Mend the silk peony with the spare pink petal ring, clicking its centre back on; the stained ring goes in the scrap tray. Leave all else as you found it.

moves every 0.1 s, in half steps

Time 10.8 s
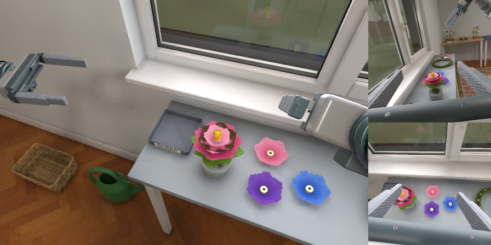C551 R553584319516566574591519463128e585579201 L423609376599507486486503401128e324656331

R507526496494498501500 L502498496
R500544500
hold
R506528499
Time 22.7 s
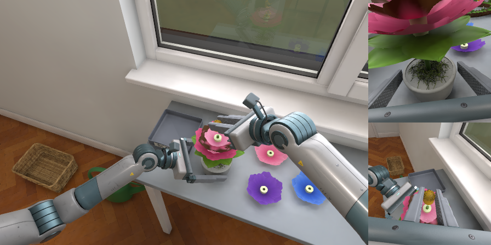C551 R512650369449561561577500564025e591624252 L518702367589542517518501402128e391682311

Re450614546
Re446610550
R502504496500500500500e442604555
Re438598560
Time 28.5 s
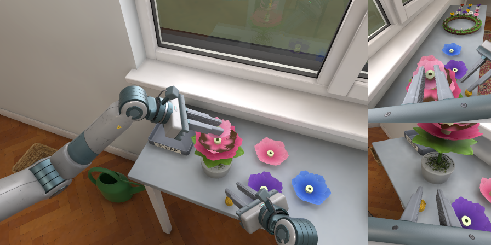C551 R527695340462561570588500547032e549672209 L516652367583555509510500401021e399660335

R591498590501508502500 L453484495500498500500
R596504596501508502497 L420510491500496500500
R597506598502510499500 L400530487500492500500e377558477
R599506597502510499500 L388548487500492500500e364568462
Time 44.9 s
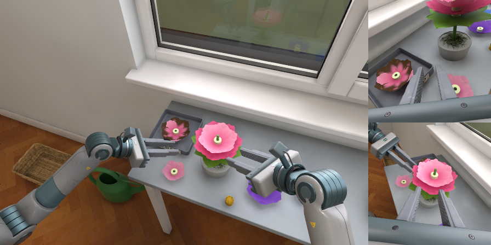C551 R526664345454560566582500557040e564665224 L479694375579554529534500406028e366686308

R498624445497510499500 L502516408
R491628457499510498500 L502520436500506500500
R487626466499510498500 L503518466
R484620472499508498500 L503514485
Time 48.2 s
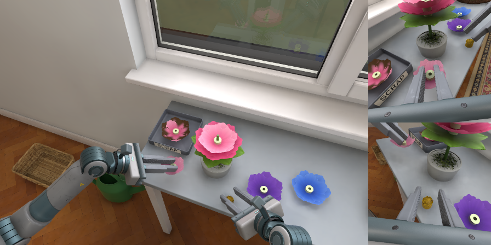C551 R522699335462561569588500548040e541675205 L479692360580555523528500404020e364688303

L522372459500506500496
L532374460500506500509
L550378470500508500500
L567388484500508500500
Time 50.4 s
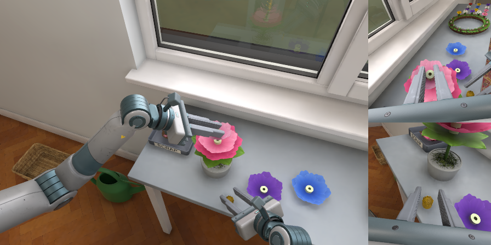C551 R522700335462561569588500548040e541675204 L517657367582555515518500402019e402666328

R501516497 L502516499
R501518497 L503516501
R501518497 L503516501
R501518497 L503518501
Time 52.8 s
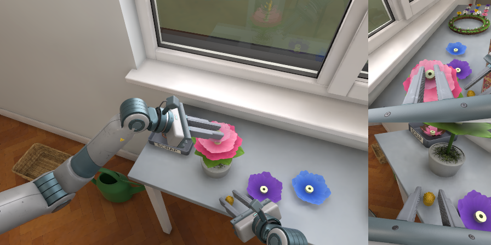C551 R522704335462561569588500548040e540676204 L517659367583553515518500402021e400668327

hold
L502500496
hold
R501508497 L503504498498500501500
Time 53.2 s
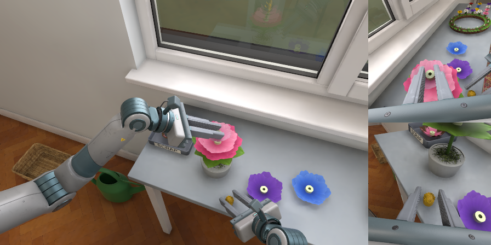C551 R521704335462561569588500548040e539676204 L517659367583554516518501402020e401667327

R501512497 L504512500
R499514498 L504516500
R501514497 L503518498
R501514497 L502516499
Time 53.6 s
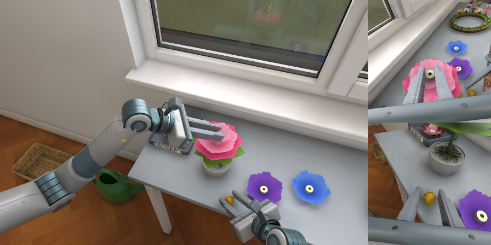C551 R521705335462561569588500548040e539676204 L517661367582554516518501402020e401668327

R502514499 L502518499
L502518499
L503516498
R501506497 L503512498
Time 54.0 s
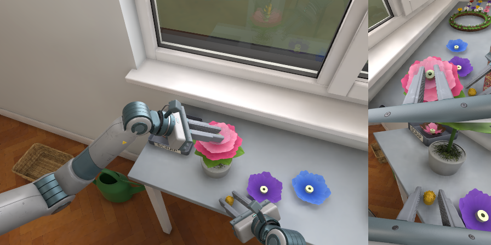C551 R521706335462561569588500548040e539677204 L517663367582554516518500402020e400669326

hold
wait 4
R501506497
R500506496
hold
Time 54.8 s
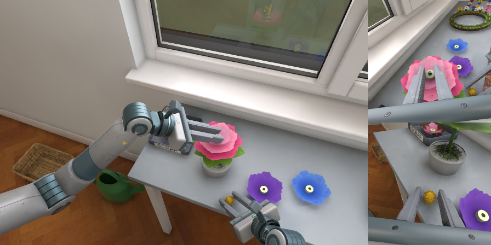C551 R521706335462561569588500548040e538677204 L517663367582554516518501402020e400669326

hold
hold
R502506499 L502502499498500501490
R504506500500498500460 L502502499498500501510
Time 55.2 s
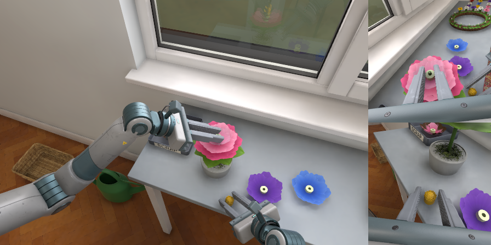C551 R521707335462561569588500548040e538677204 L517663367582555516518500402020e400669326

L502502499498500501505
L503502498
hold
R502502499 L503500501
R501492497 L503490501
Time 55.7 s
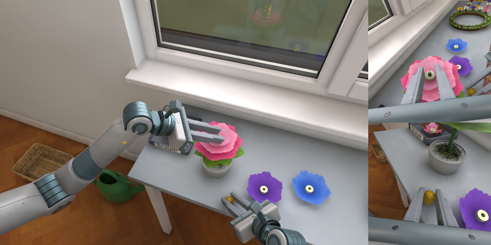C551 R522707335462561569588500548025e539676204 L517663367582555515518500402025e400668326

R501478497 L502476499
R501450495500498500500 L495454499
R504422491500496500500 L481436495500500500540
R503398489501492502500 L451428492500500500540
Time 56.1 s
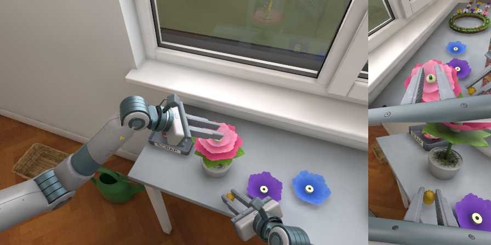C551 R522699334462561569587500549025e542675204 L515656366582555515518500402034e400666329

R500386493501490502500 L419434485500502500536e420502526
R498380501501490502500 L396448480e399512518
R494378510498490501500 L385460478e389518512
R492382526498488501500 L386472477
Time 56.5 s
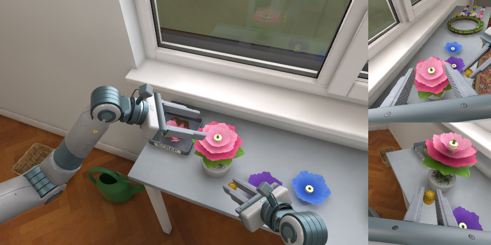C551 R521677335458561567585500553025e553669209 L499646364582555515518500402070e391666332

R490390543500488500500 L393484477
R487402564501488502500 L420498482
R481414578501488502500 L448510487
R479428594500488500500 L477512493
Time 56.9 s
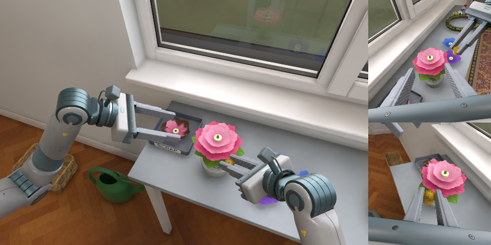C551 R518659344453561564581500559025e567663227 L483644361582555515518500402070e379668332

R478442601500490500500
R478458604500492500500 L499504498498500501500
R478474597501494502500
R484490575
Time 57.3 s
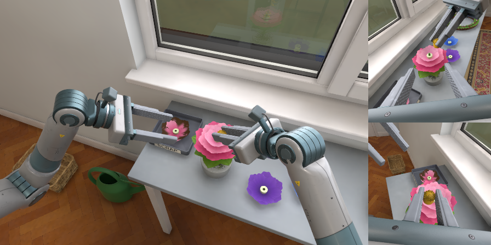C551 R514650362450562561578501563025e574656250 L482645361582555515518500402070e378669332

R490502550
R495508524502498499500
hold
hold
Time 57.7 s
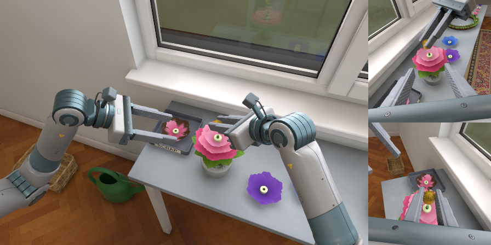C551 R512650369449561561577500564025e574656257 L482645361582555515518500402070e378669332

hold
R507516496
R509528495
R510536494
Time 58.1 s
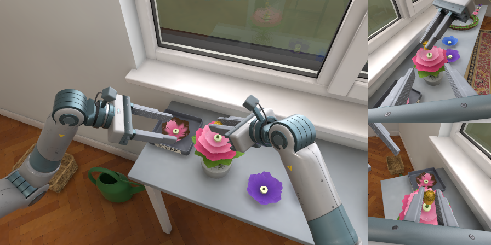C551 R513652369449561561577500564025e573657256 L482645361582555515518499402070e378669332

R507538496e479522519
R505536497
R501536497
R501532497
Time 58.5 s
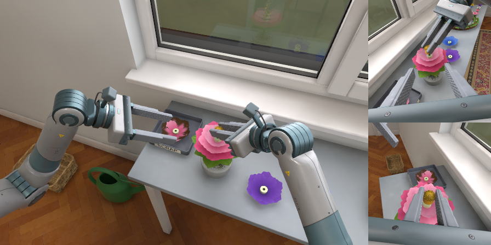C551 R513658369449561561577500564025e571660254 L482645361582555515518499402070e377669332

R501532497
R503530498
R503530498
R503526498
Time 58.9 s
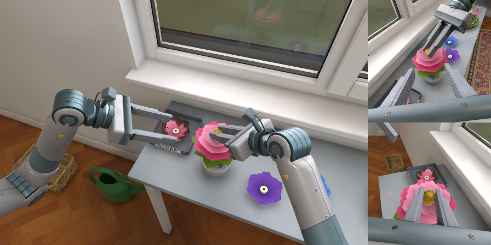C551 R513661369449560561577500564025e570661252 L482644360582555515518500402070e377669332

R503530498
R503532498 L505504501
hold
hold
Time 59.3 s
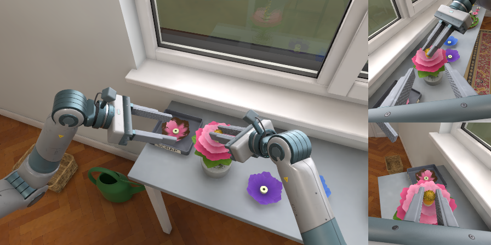C551 R513661369449559562577499564025e569662251 L482644360582555515518500402070e378668332

hold
R503536498
R503540498
R503544498
R503548498
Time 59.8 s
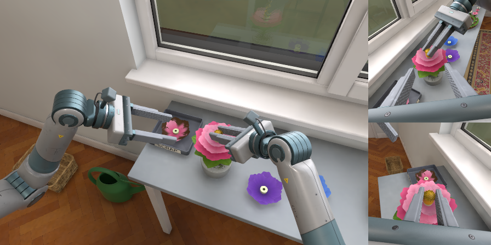C551 R513661369448558563577499564026e569662251 L482644360582555515518500402070e378668332

hold
hold
hold
hold
R503534498
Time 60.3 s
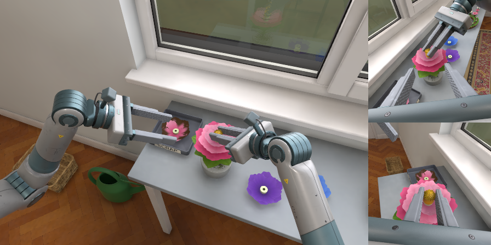C551 R513662369448558563577499564025e569662250 L482644360582555515518500402070e378668332

R503524498
R503512498
R503504498
R503502498
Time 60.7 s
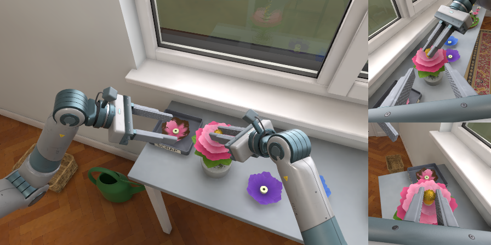C551 R513662369449560561577500564025e570662251 L482645361582555515518499402070e378669332

hold
hold
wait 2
R504500495500500500500
hold
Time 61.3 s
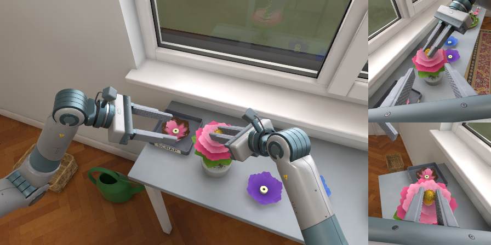C551 R513662369449561561577500564025e570661252 L482644361582555515518499402070e378668332

hold
hold
R502502496500500500513
hold
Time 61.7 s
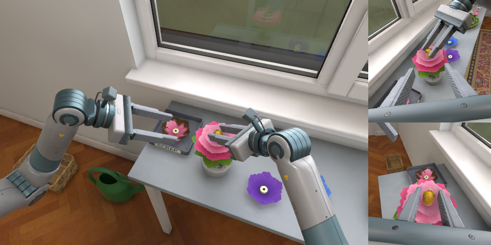C551 R513661369449561561577500564038e570661252 L482644361582555515518499402070e378668332

R502506496
R503500498
R502488499
R503466498
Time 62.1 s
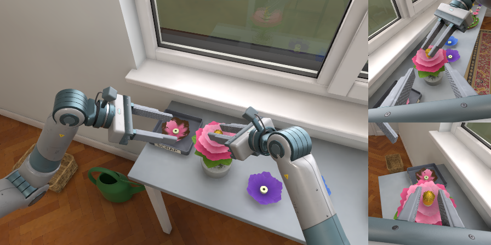C551 R513659369450561561577500564038e570660252 L482645361582555515518499402070e378668332

R504448495
R518436480
R534432459498498501531
R552440439
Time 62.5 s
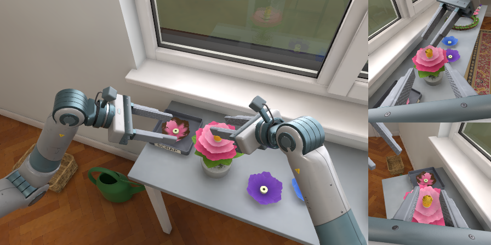C551 R516648365450561561577500564062e575655253 L482645361582555514518499402070e378668332

R565452425
R567470421e518476459
R563482426e509488460
R548498444e504494475
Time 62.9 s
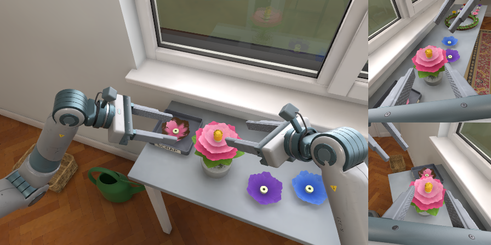C551 R527642352449561561577500564069e577652241 L482644360582555514518499402070e378668332

R531508463500500500500
R517512481
hold
R505506497
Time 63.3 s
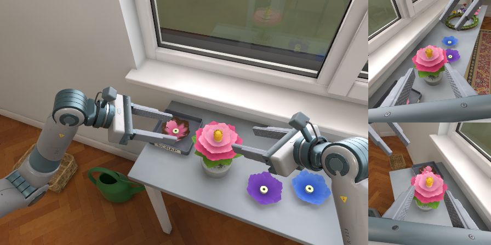C551 R530643348449561561577500564069e575654236 L482645361582555515518499402070e377668332

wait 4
R503502501
R503500501
hold
hold
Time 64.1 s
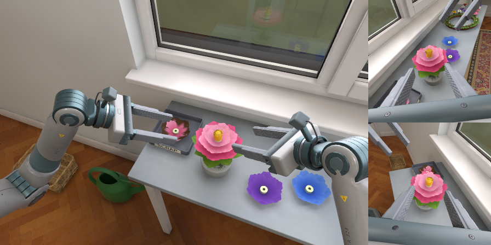C551 R530643349449561561577500564069e576653237 L482645361582555515518499402070e378668332

hold
hold
hold
hold
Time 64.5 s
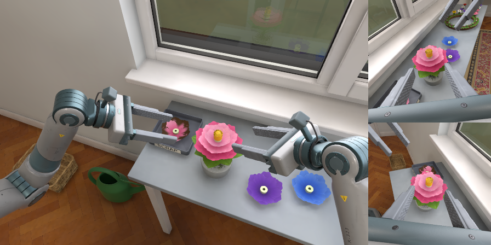C551 R530642349449561561577500564069e576653237 L482644361582555515518499402070e378668332

hold
hold
hold
hold
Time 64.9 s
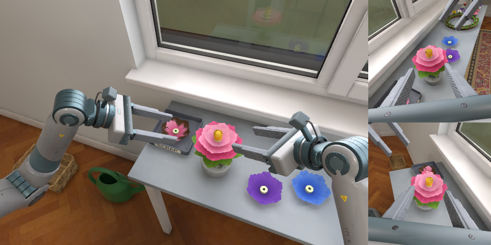C551 R530642349449561561577500564069e576653237 L482644361582555515518499402070e378668332

done
